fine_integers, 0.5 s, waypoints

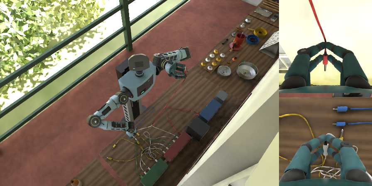R 236 -318 876, -5 0 -100, -1 100 0, 0, tips 19 -3 132, 19 7 134, -19 11 131, -19 -11 131. L 428 30 1615, 99 0 15, 0 100 0, 0, tips 19 6 130, 19 -5 131, -19 -12 131, -19 12 131. Base. Camera 780 -662 2594, -40 35 -85, 71 70 -5
23612,-31785,87610,90,-30917,-60,0,1902,-271,13207,1857,688,13364,-1857,1085,13063,-1857,-1134,13078,42829,3044,161464,-32,14157,-17,0,1891,552,12984,1857,-455,13064,-1857,-1217,13080,-1857,1178,13074,0,0,0

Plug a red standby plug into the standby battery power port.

23638,-31826,87476,102,-30919,-25,0,1893,1820,11977,1857,-2691,11178,-1857,-1524,11621,-1857,1500,11622,42819,3161,161614,-23,14137,-5,0,1881,-1269,11903,1857,2410,11023,-1857,1898,11189,-1857,-1977,11196,3,26,-1
